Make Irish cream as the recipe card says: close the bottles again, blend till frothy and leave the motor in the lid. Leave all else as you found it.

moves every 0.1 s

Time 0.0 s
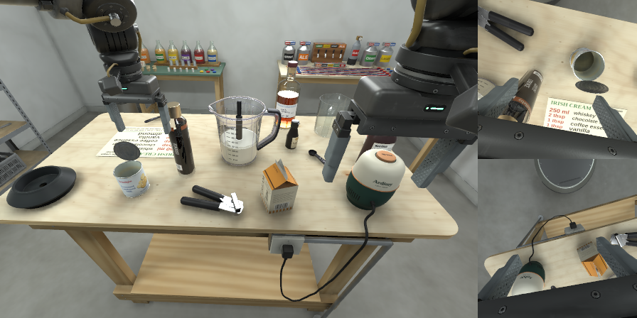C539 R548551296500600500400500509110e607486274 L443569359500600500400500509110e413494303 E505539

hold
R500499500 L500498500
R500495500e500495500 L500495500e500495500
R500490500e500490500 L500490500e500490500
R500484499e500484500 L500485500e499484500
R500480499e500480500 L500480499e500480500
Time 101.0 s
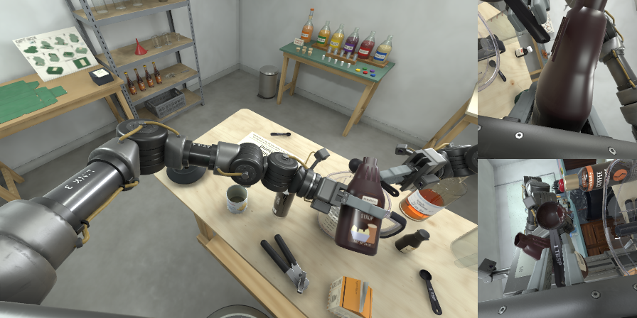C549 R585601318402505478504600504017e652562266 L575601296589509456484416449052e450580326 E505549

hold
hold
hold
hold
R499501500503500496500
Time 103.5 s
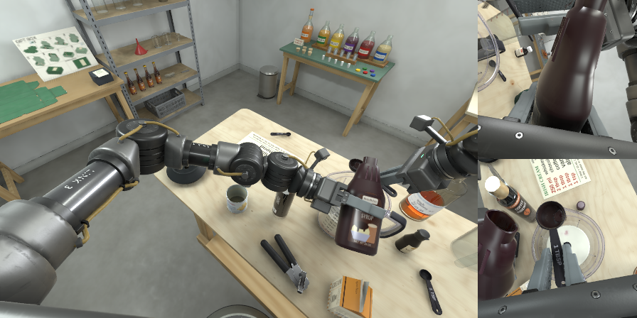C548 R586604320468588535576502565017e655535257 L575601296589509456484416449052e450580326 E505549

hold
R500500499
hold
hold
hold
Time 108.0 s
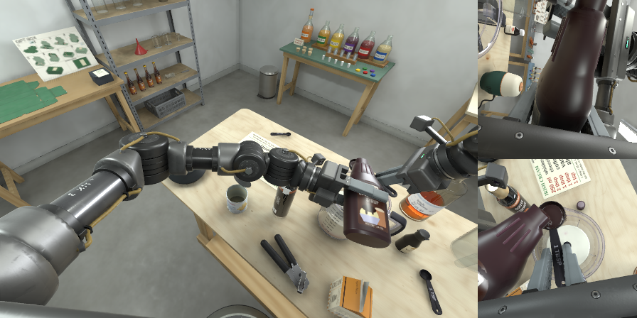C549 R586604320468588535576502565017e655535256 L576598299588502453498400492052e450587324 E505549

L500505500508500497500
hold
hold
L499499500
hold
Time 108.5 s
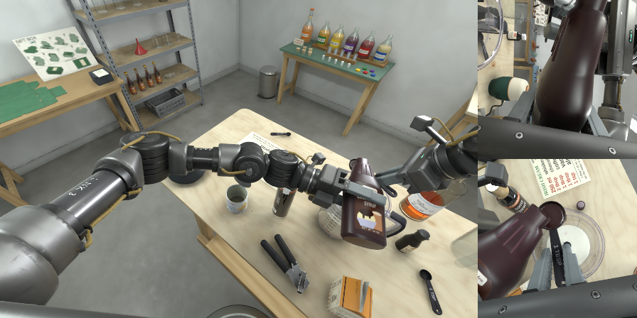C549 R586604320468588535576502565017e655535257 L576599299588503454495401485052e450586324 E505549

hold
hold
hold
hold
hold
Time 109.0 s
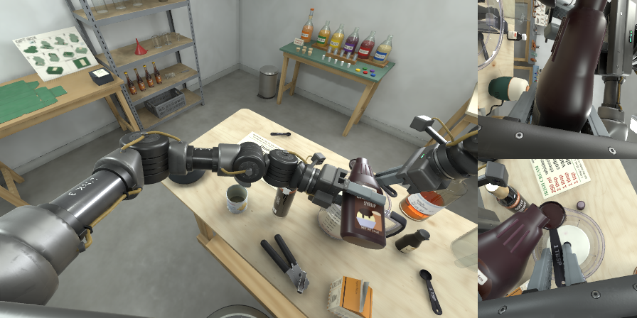C549 R586604320468588535576502565017e655535256 L576599299589503454495401485052e450586324 E505549

hold
hold
L500495499495500502500
L500491499491500503500
L500490499491500503500
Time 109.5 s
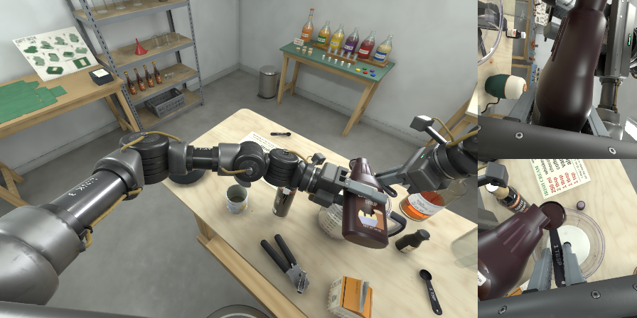C549 R586604320468588535576502565017e655535256 L576598299588502453498400491052e450587324 E505549

L499492500493500502500
L499495500496500501500
hold
hold
hold
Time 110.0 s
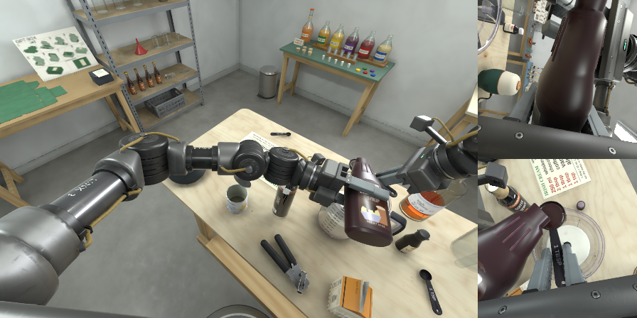C549 R586604320468588535576502565017e655535256 L576596299588501453500400497052e450587324 E505549

hold
hold
hold
hold
L500503500504500499500
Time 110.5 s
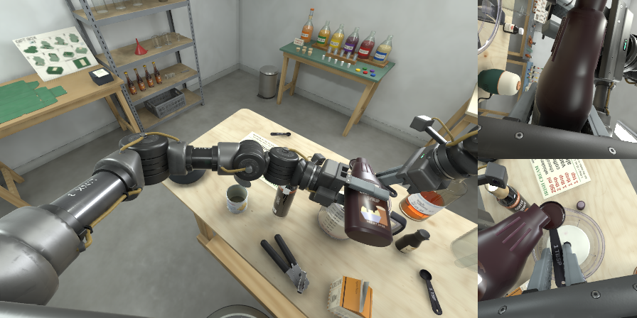C549 R586604320468588535576502565017e655535256 L576596299588501453500400497052e450587324 E505549

L500507500509500497500
L499508499510500497500
L499505500507500497500
L499502500504500499500
hold
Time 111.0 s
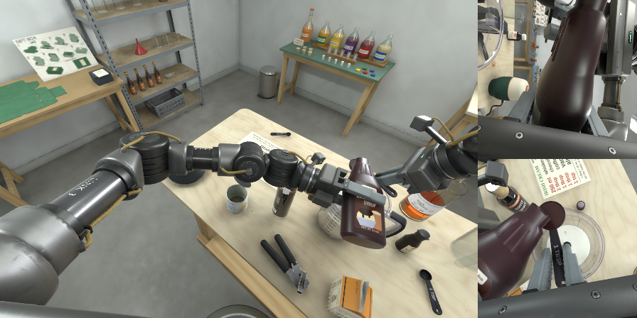C549 R586604320468588535576502565017e655535256 L576599299588503454496401485052e450586324 E505549

L500499499
hold
hold
hold
hold
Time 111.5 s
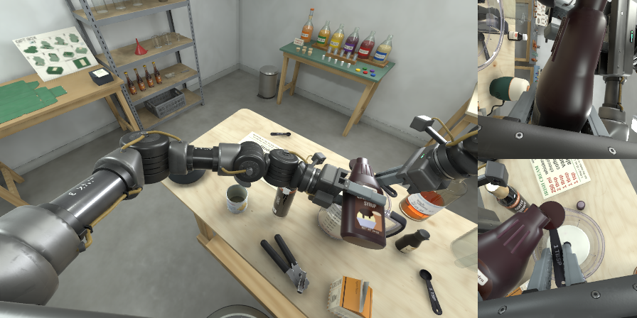C549 R586604320468588535576502565017e655535256 L576599299588504453496401484052e450586324 E505549

hold
hold
hold
hold
L499499499502500499500
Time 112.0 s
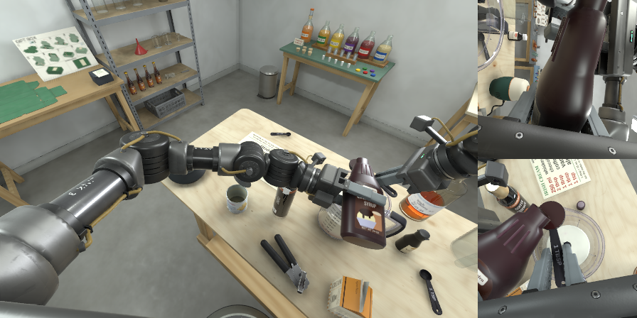C549 R586604320468588535576502565017e655535256 L576599299588504454496401484052e450586324 E505549

L498500498505500498500
L498501496509500497500
L498501494513500495500
R499500499498500503500 L498501493516500494500e499489504
R499500499494500507500 L498501495517500494500
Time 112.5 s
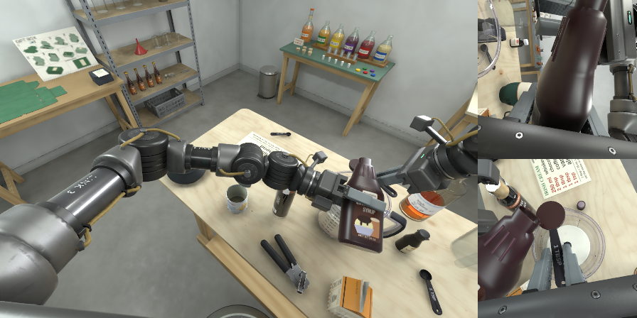C549 R586604320467588534576503565017e655536256 L575600297589506455489406467052e450584325 E505549

R499499499488500514500 L498501497519499495500
R498499498483500519500 L497501500521497496500
R498499498480500523500 L492503508525491498500
R497498498479500524500 L486504516529486499500
R497497498479500525500 L478505520532483499500
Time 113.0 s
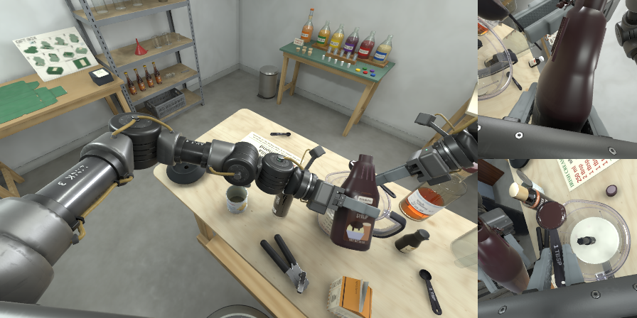C548 R585604319439579509567546558017e656540256 L572602300594518470491429430052e445576328 E505549

R497497498479500525500 L474504519533483499500
R497497498479500525500 L471505518533483500500e476499501
R498497498479500525500e495514515 L471505516532483500500e478508498
R499497498479500525500 L472505515530484500500e479522493
R499497499479500525500 L473505512528485499500e481534488
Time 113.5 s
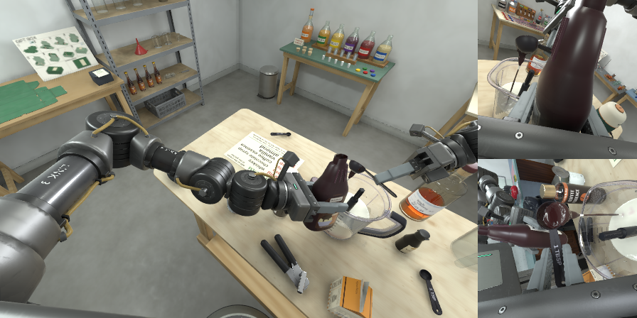C549 R585602319411544486537587533017e654547262 L559605309597522512516479404052e433578328 E505549

R498497499479500524500 L479504509521489499500
R499497499481500522500 L486503506513493499500
R499498498486500517500 L494500503506496499500
R500498499491501511500
R500499499495501505500
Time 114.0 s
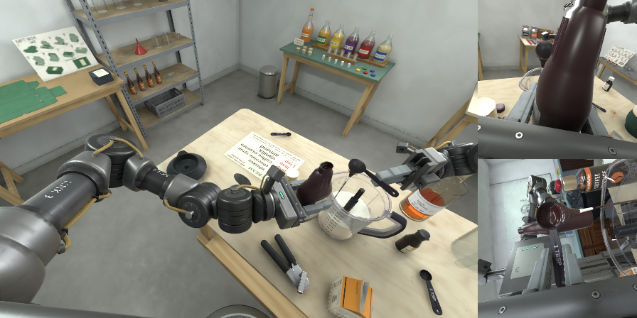C549 R585601318403507478506600505017e653561265 L552606312594517528528501404052e429589323 E505549

R500499499498500502500 L500499499
hold
hold
hold
L500499499501500500500
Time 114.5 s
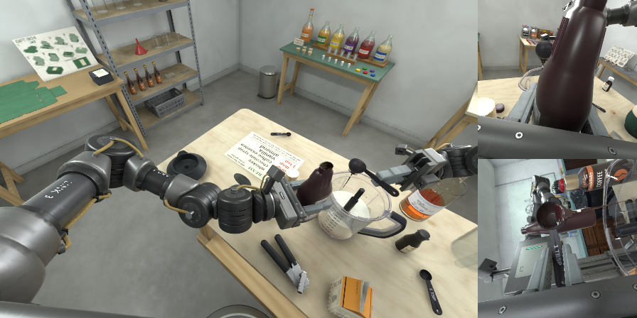C549 R585601318402505478504600503017e653562265 L552606312595517528528500404052e429589323 E505549

hold
hold
hold
hold
hold
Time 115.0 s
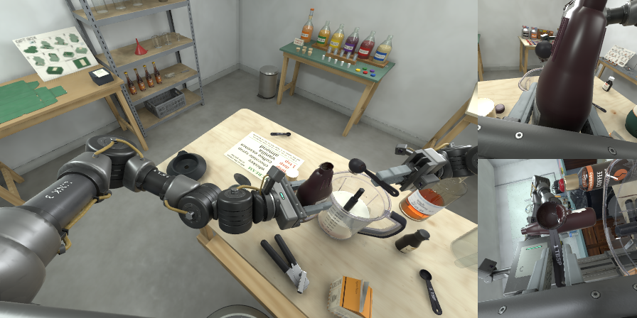C549 R585601318402505478504600504017e652562265 L552606312595517528528501404052e429589323 E505549

hold
hold
hold
hold
hold
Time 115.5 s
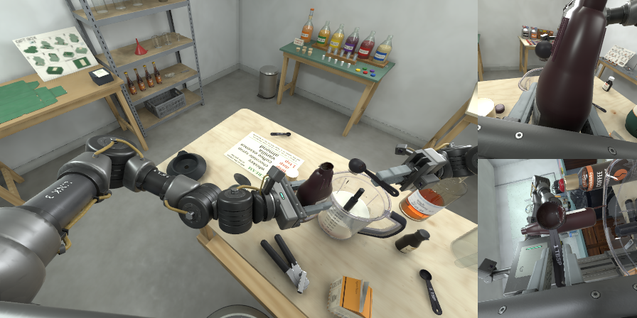C549 R585601318402505478504600504017e652562265 L552606312595517528528501404052e429589323 E505549

hold
R500500499501500499500
R500500499503500496500
R499501500507500492500
R499501500514500484500
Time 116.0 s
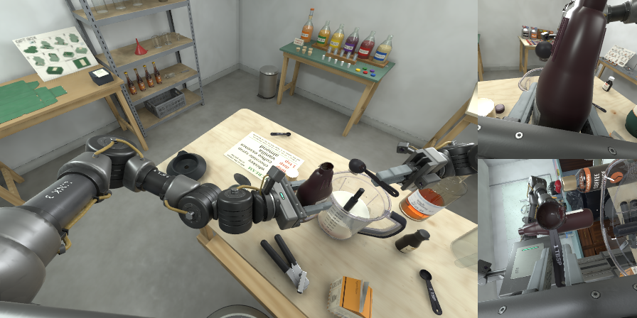C549 R585601318403511479509599508017e653559265 L552606312595517528528501404052e429589323 E505549

R499502500520500477500
R500502499523500473500
R501503499525500471500
R502503500526500470500
R502503501525500470500
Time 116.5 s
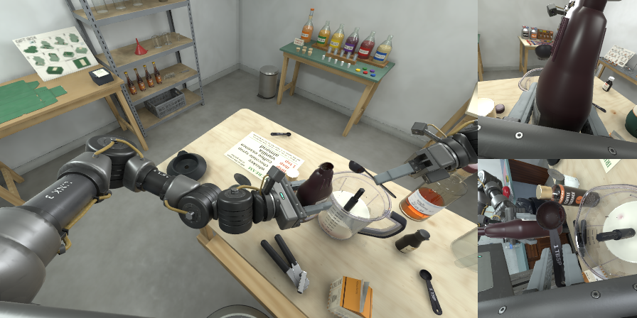C548 R585603319419558493550575544017e656543259 L552606312595517528528501404052e429589323 E505549

R502502502525500469500
R502501503525500469500
R502501502525500471500
R502501502523500474500
R502500502517500480500
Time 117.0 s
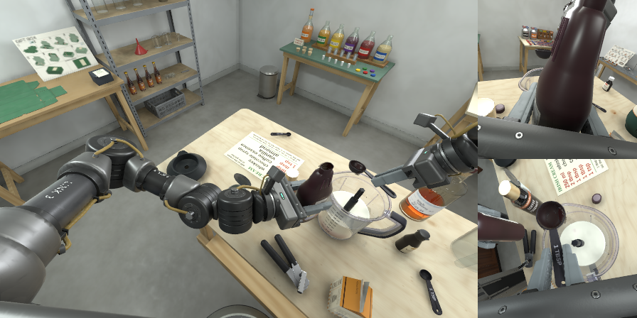C548 R586604319458587526575517564017e656537255 L552606312595517528528501404052e429589323 E505549

R501499502511500487500e496489506
R500500501506500494500
R500500500
hold
hold
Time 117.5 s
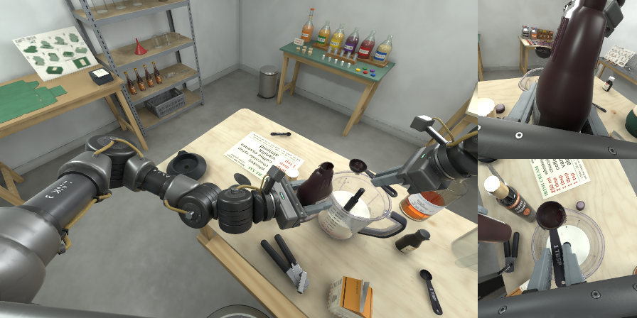C549 R587603320468588535576501565017e655534256 L552606312595517528528501404052e429589323 E505549

hold
hold
L499499500
hold
hold
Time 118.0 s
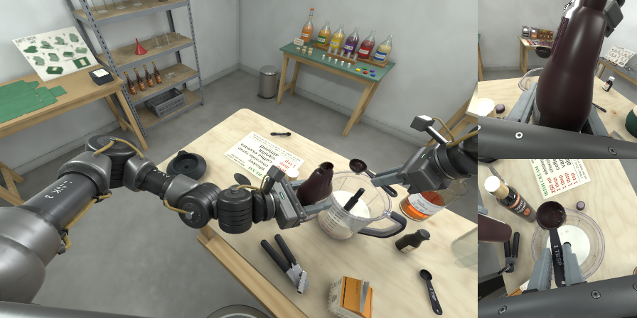C549 R586603320468588535576501565017e655534256 L552606312595517528528501404052e429589323 E505549

hold
R503505504500499500500
R508510510500498500500
R519515519500495500500
R529518528500493500500
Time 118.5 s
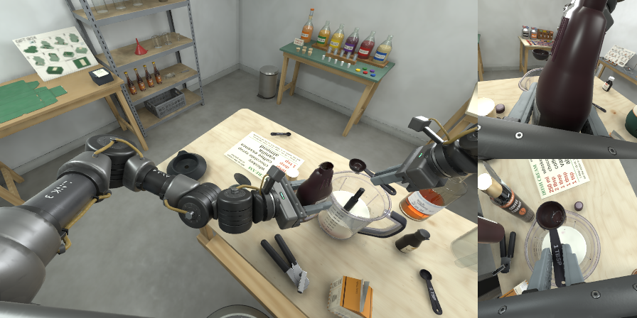C548 R590607324467588534573502568017e656536257 L552606312595517528528501404052e429589323 E505549

R534519537500491500500
R534520542500490500500
R529523545501490500500
R523528544501491499500e484505535
R518536541501491499500e481509539
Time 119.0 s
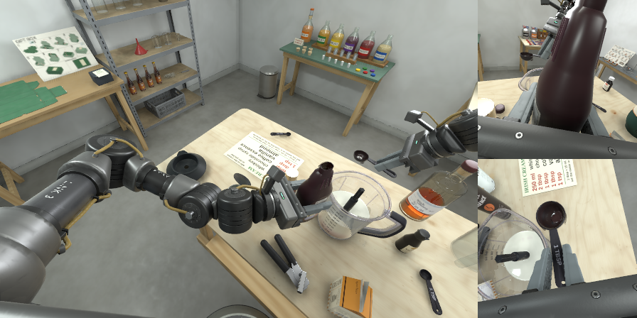C549 R605619345461588527561502579017e651540268 L552606312594517528528501404052e429589323 E505549

R514543536501492499500e480516538
R511551528501494500500e480523534
R509555521500495500500e479531530
R506557514500496500500e481534525
R503557509501497499500
